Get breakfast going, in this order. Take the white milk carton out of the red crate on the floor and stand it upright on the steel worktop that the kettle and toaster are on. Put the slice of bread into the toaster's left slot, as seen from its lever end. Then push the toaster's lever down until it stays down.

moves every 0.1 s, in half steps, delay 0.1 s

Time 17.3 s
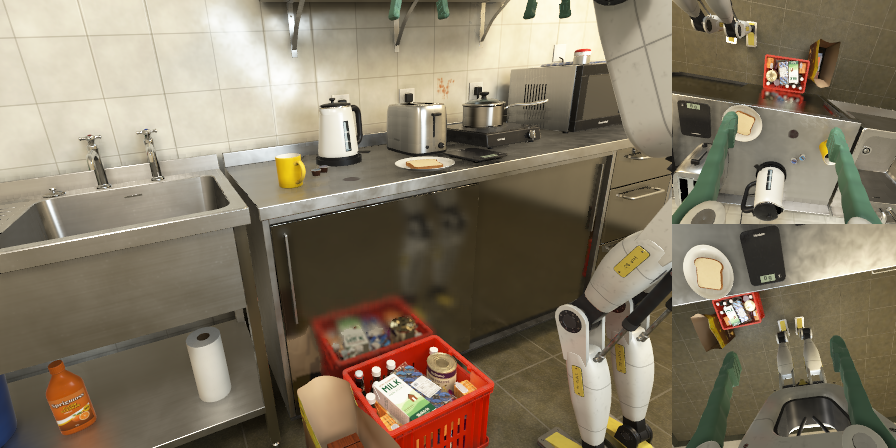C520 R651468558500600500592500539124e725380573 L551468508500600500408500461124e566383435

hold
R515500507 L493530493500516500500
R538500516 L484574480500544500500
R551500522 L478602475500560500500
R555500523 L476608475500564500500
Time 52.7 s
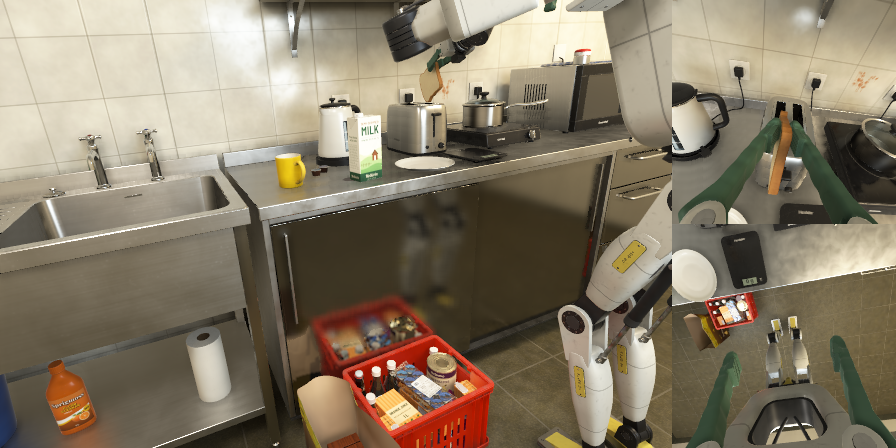C520 R669464567501600499592500539124e739384587 L584494618468537587594500534009e544476508

hold
hold
hold
hold
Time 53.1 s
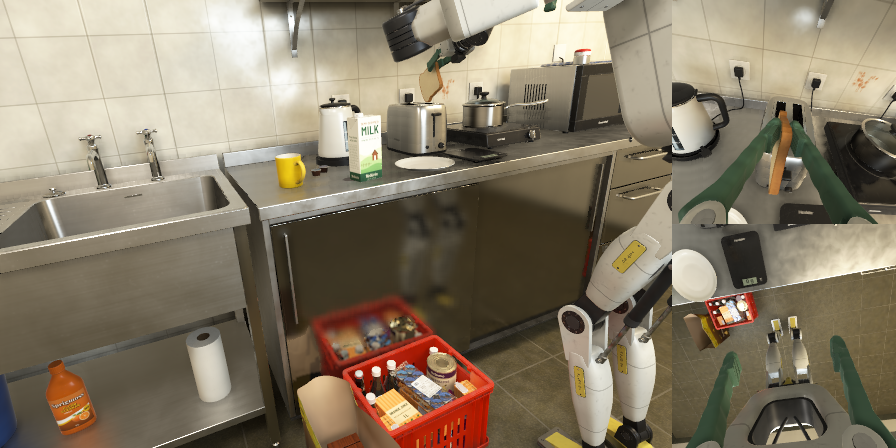C520 R669464567501600499592500539124e739384587 L584494618468537587594500534009e544476508

hold
hold
hold
L495500517502502498500e489470492
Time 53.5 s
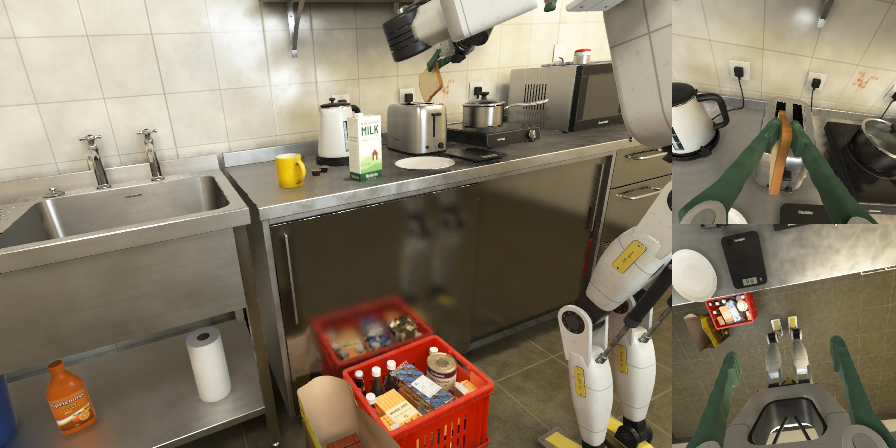C520 R669464567501600499592500539124e739384587 L584494618468537587594500534009e544476508

L489500535e478454489
L484496540504502499500
L484496542506502499500
L479496555507504497500
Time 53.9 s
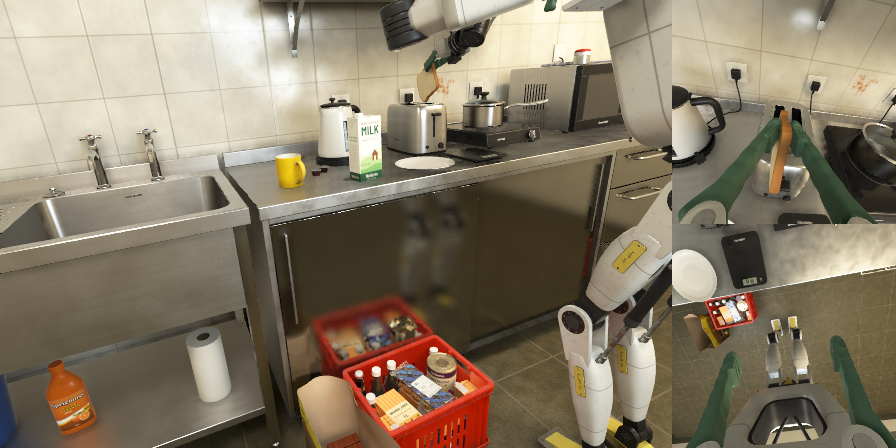C520 R669464567500600499592500539124e739384587 L582494624469535588594499534009e541469507

L474494570509506498500
L473492576508506500500
L473494574506504499500
L474496570
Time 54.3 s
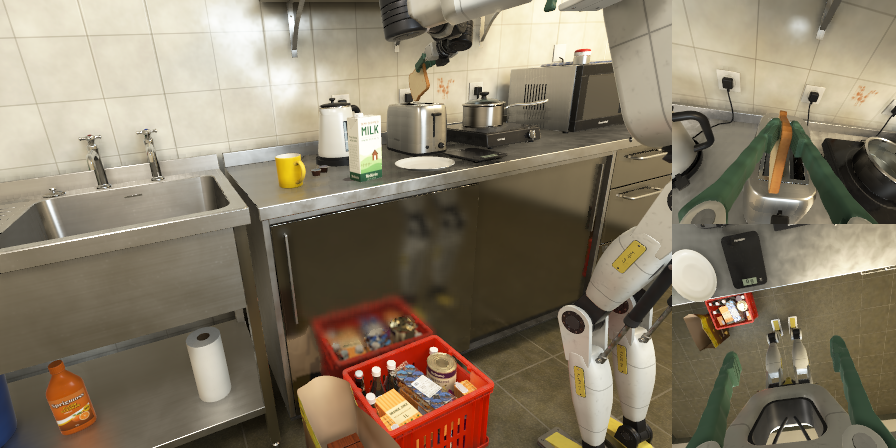C520 R669464567501600499592500539124e739384587 L576493640472531591595496531009e542464511

L477502563
L485512542
L493524523
L496532509
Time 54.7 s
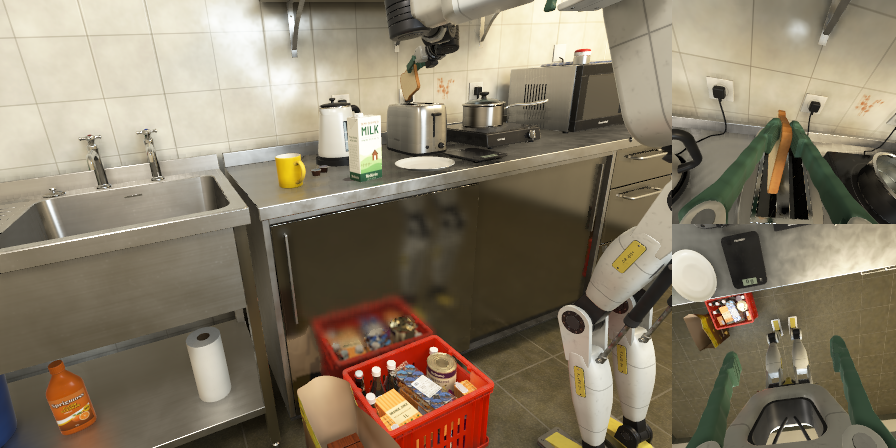C520 R669464567501600499592500539124e739384587 L571495651472530591595495530009e546465516

L500536502
L500544500
L500552500
L500554500
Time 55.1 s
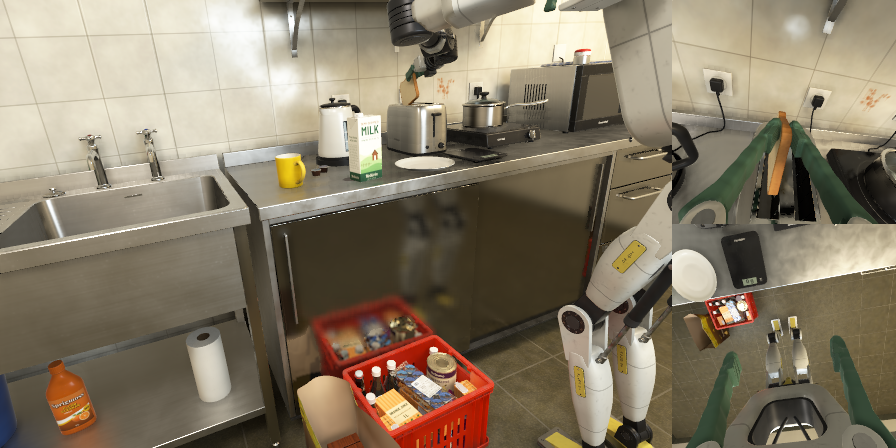C520 R669464567501600499592500539124e739384587 L571503652472530591595495530009e546468516

L500552500e507514505
L500542500
L500528500500500500527
L500516498
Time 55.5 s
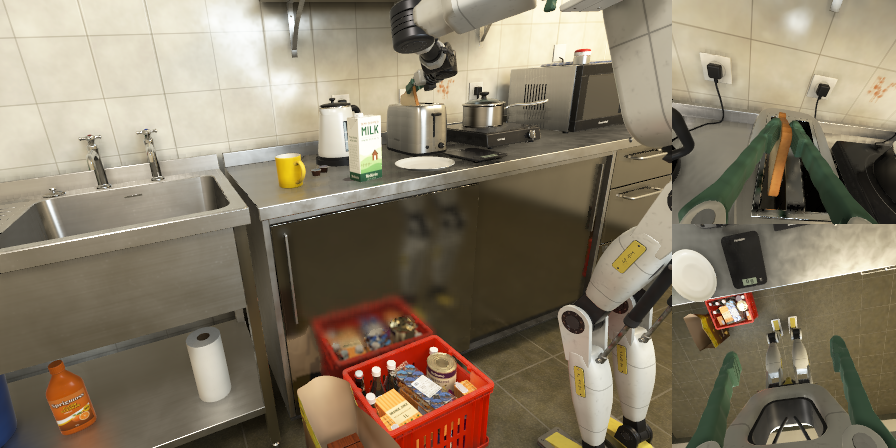C520 R669464567501600499592500539124e739384587 L571514652472530591595495530009e548472517

hold
hold
hold
hold
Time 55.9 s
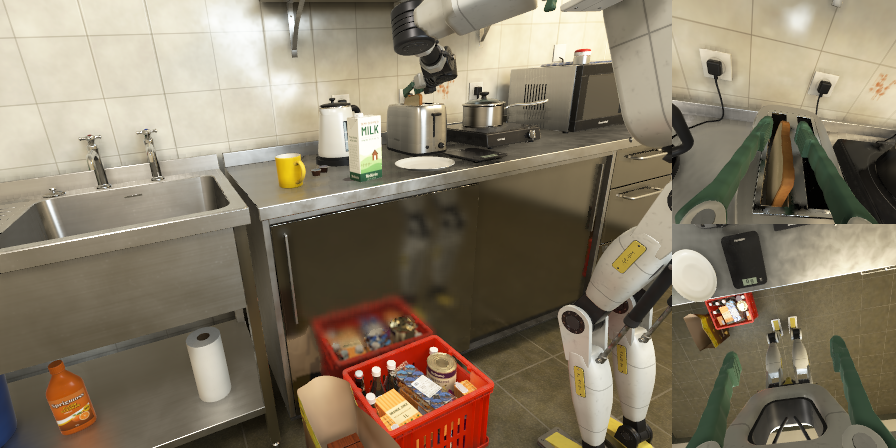C520 R669464567501600499592500539124e739384587 L571516652472530591595495530036e548472517

hold
hold
L511496474
L521494445
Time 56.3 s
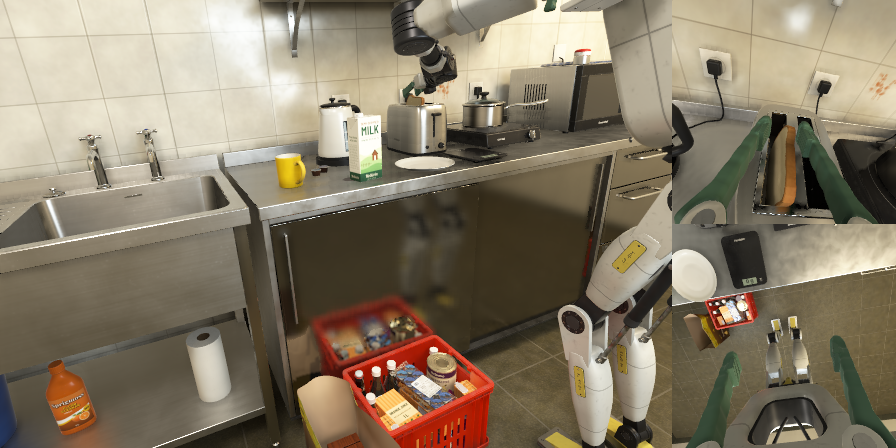C520 R669464567501600499592500539124e739384587 L572515650473530591595495530036e547472515

L525496436
L527498438500500500487
L530508441500498502500
L533518445497496504477
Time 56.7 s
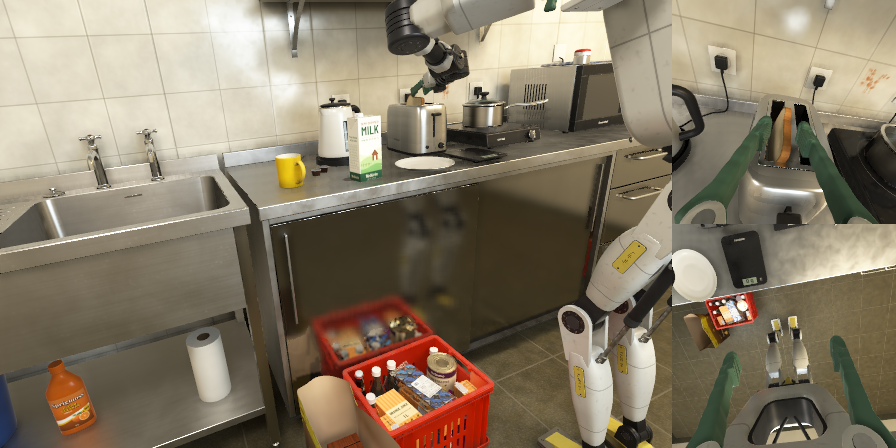C520 R669464566501600499592500539124e739384587 L578515636472530591595495531025e543472509

L536526450495496503500
L540526451495496503487
L540526451495496503500
L536524454497496504500
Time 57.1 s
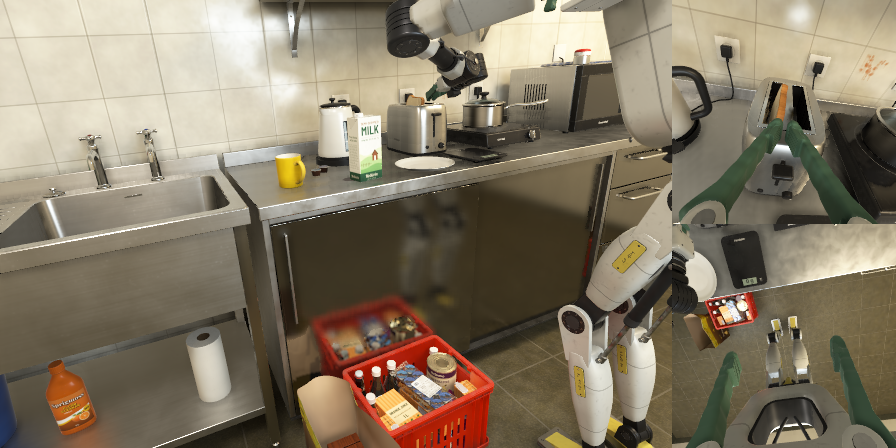C520 R669464567501600499592500539124e739384587 L587521624469533589594499533000e544472511

L522516472
hold
hold
hold
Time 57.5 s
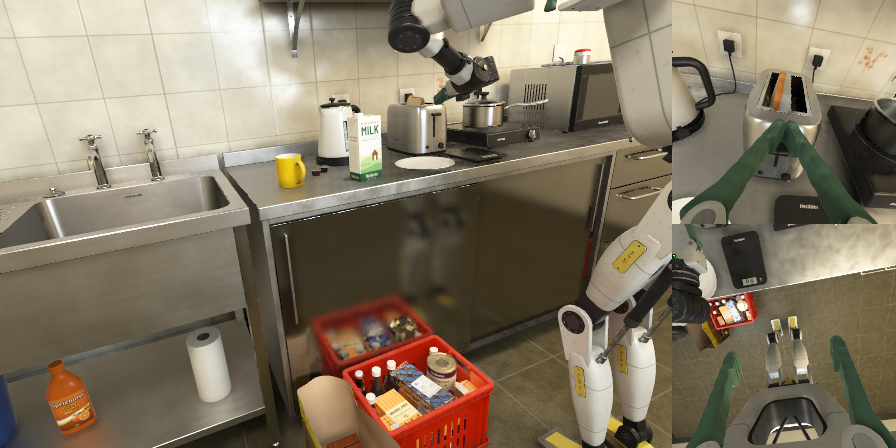C520 R670464567501600499592500539124e739384587 L590523621468533589594500534000e546469514

L499522504498498500500
L497546505496498499500
L497558504
L500558502
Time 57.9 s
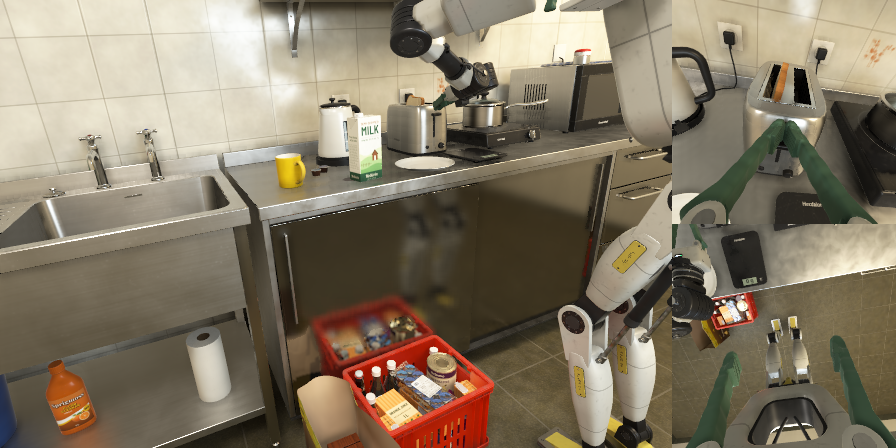C520 R669464567501600499592500539124e739384587 L589529621467534588594500535000e547472515

L502558500
L500558500
L500554500
L500548500
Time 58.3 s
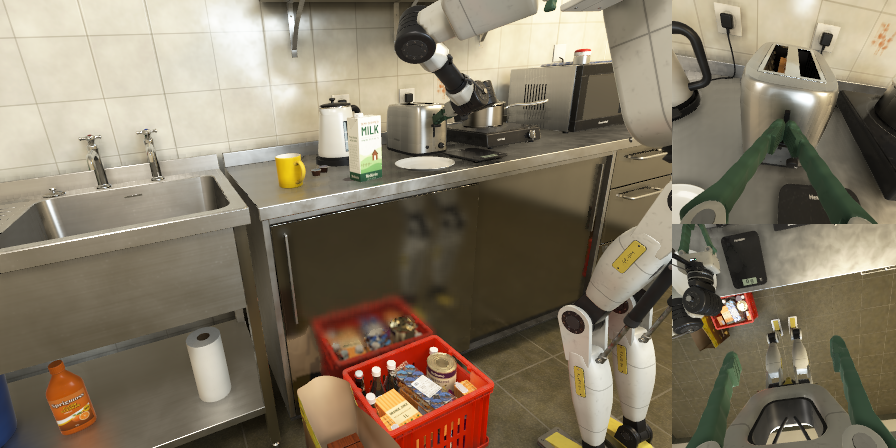C520 R669464566501600499592500539124e739384587 L589543622467534588594500535000e552477520

L500542498
L500534498
L500516500
hold
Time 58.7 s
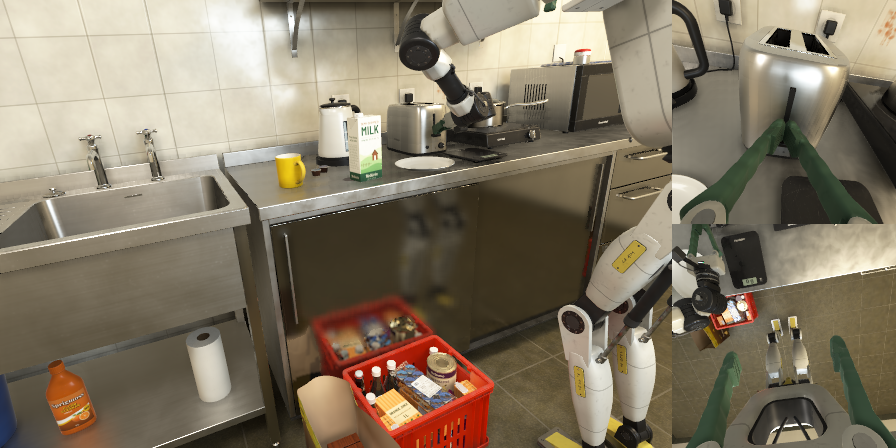C520 R669464566500600499592500539124e739384587 L589549622467534588594500535000e555480521

hold
hold
L505480485498500500497e492478500
L513454468498500500521e485460501
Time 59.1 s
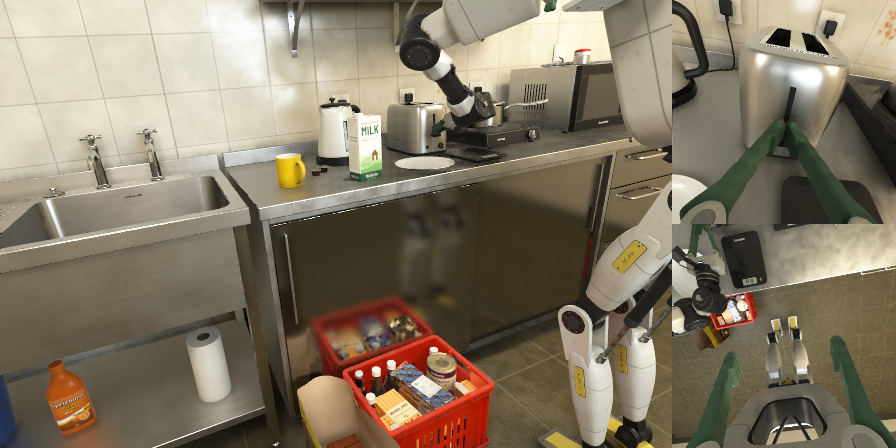C520 R669464567501600499592500539124e739384587 L590548620467535588594500535000e554478521

L517430456e487458504
L520432449500500500500
L513456466e512440533
Le516444532
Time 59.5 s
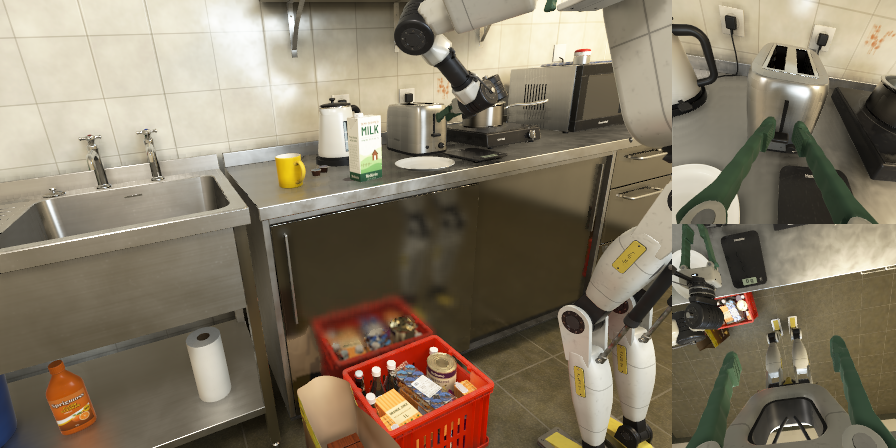C520 R669464566501600499592500539124e739384587 L593536611468535588594500534027e553471523

Le513454527
Le510458520
Le507462514
Le504466509
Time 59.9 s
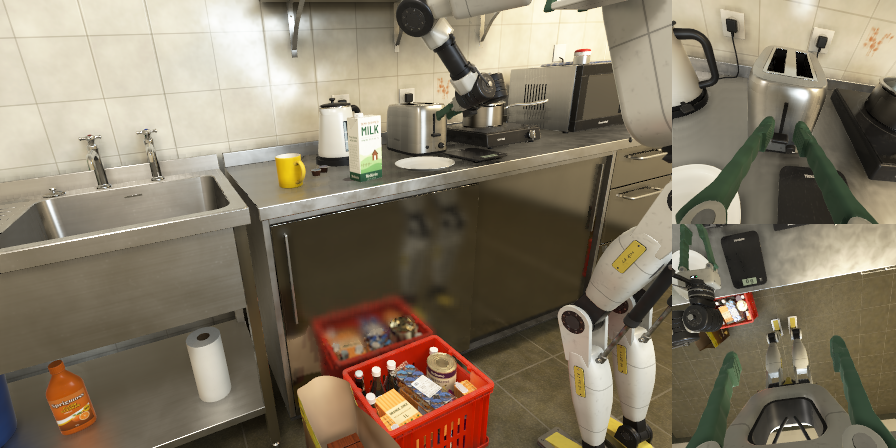C520 R669464567501600499592500539124e739384587 L593535612467534588594500535027e557457530

L501502496e503474505
Le502474502
Le502478502
Le500484502
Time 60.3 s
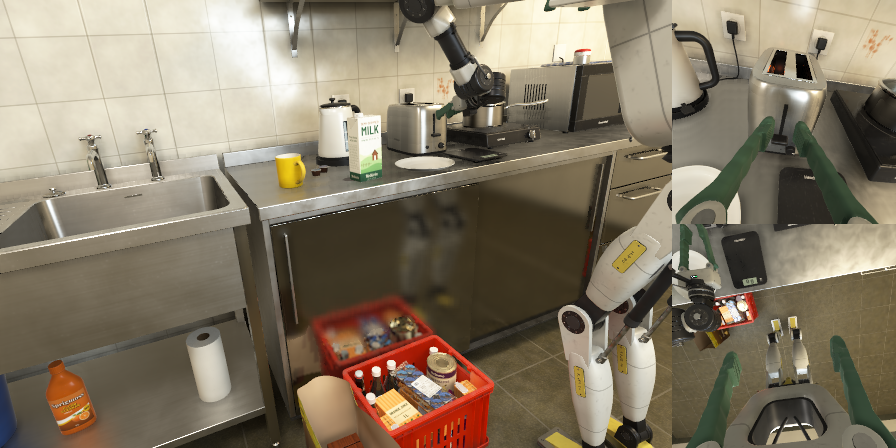C520 R669464567501600499592500539124e739384587 L593535611467534588594500535027e559450532

Le500482500
hold
Le502486500
hold
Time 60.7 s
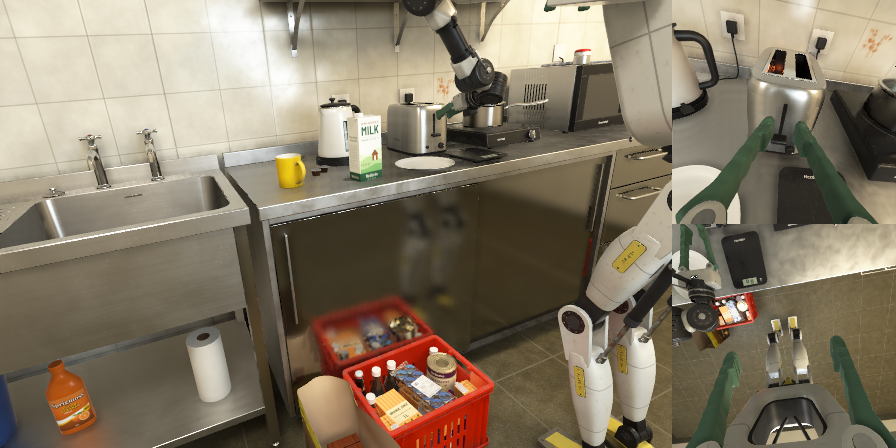C520 R669464567501600499592500539124e739384587 L593536611467535588594500535027e560446534

Le504486503
hold
L500498500e505488505
Le507490505
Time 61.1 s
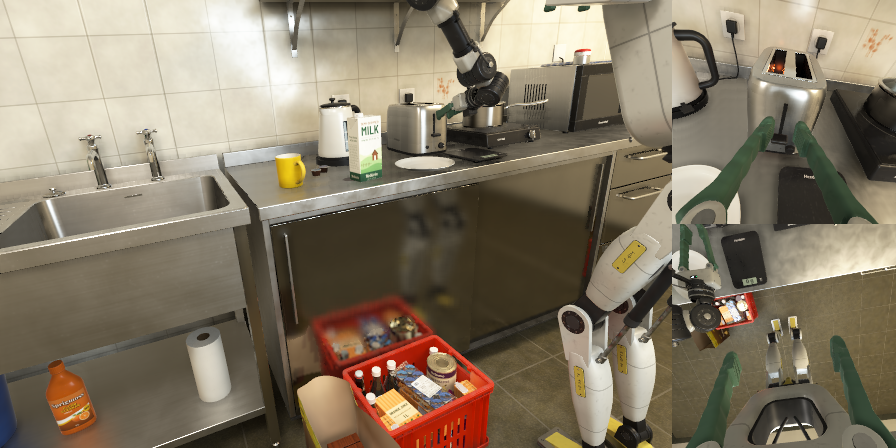C520 R669464567501600499592500539124e739384587 L593535611467535588594500535027e561444535

hold
Le505498503
Le513496509
Le512496511
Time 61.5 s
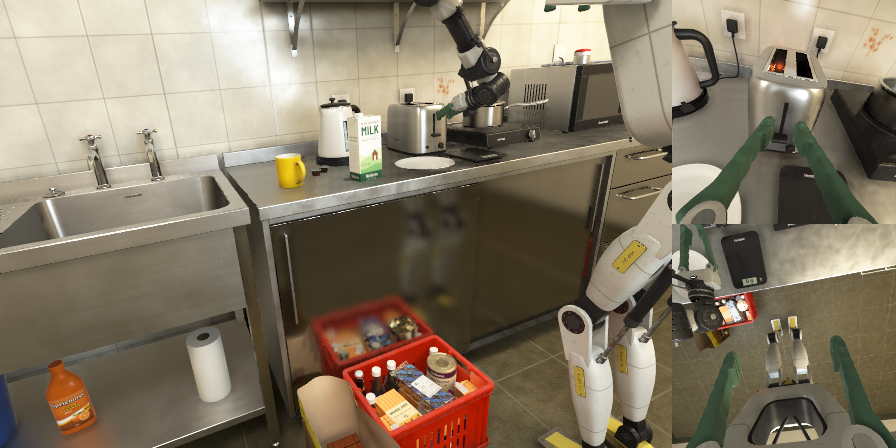C520 R669464567501600499592500539124e739384587 L593535611467534588594500535027e564442536

Le509502508
Le511502508
L500496498500498500524e509504508
L505482483e476520487
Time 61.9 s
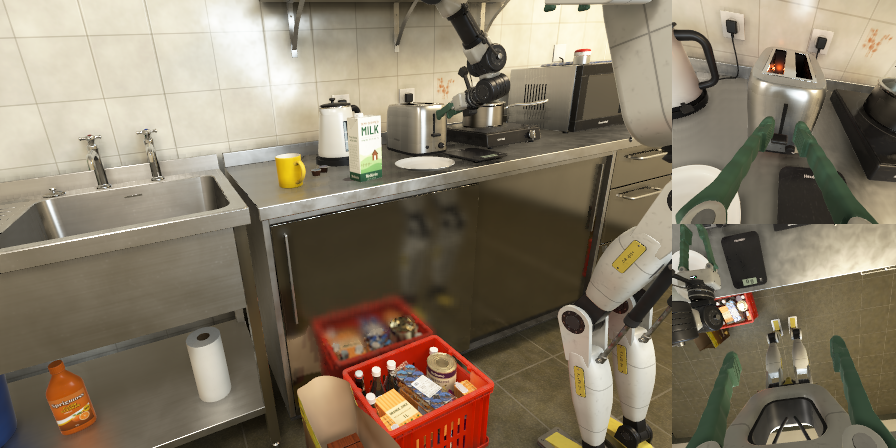C520 R669464567500600499592500539124e739384587 L593535611467534588594500535027e568440539

L513460466e426542451
L515448456500500500540e402570419
L514442452500500500530e407582406
L516440452e425582405
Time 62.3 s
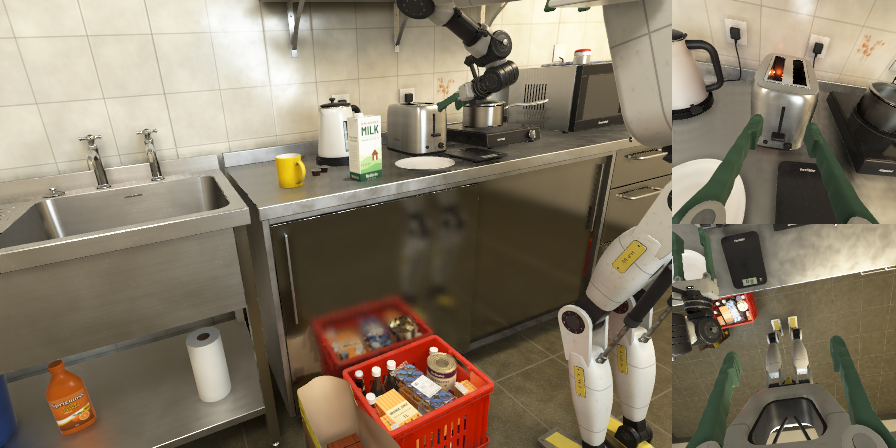C520 R669464567500600499592500539124e739384587 L596525603467536587594500535073e550455523

L513456468e461546441
L509482485e490508490
L508492502
hold
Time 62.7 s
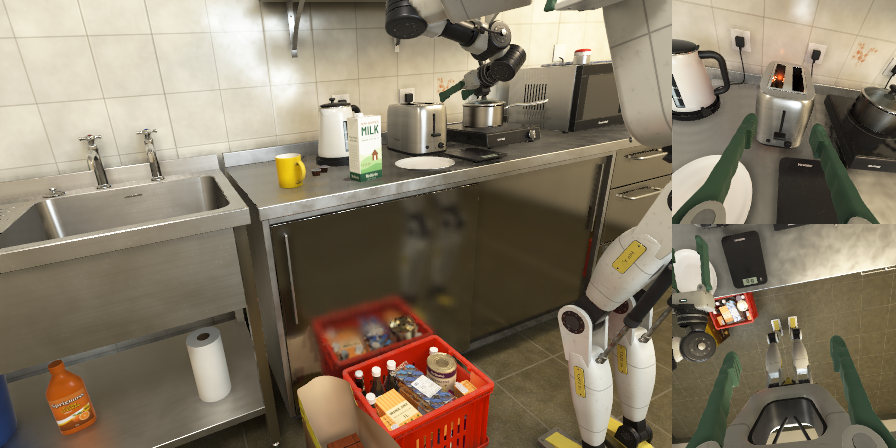C520 R669464567500600499592500539124e739384587 L598519598467535588594500535075e545461515

hold
L498500498
hold
hold
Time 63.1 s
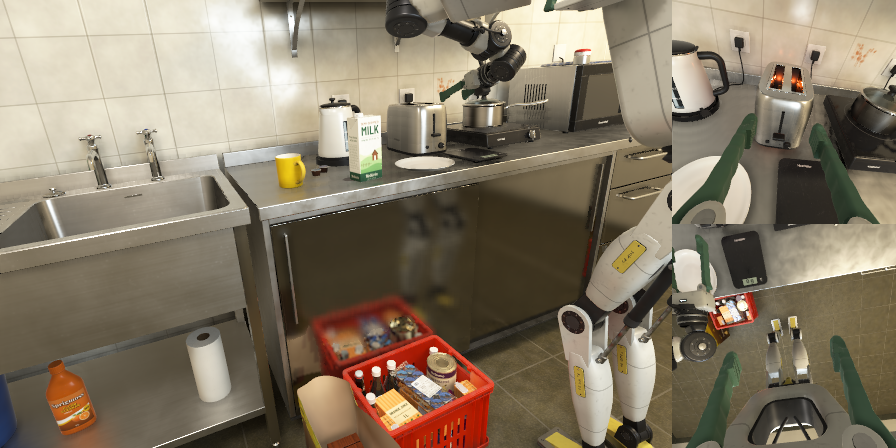C520 R669464566501600499592500539124e739384587 L598519598467535588594500535075e545461515

hold
hold
hold
hold
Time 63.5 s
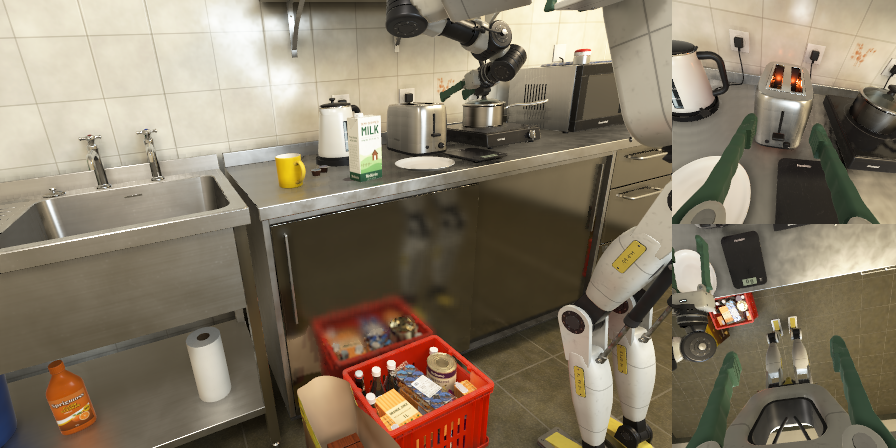C520 R669464567501600499592500539124e739384587 L598519598467535588594500535075e545461515

hold
hold
hold
hold
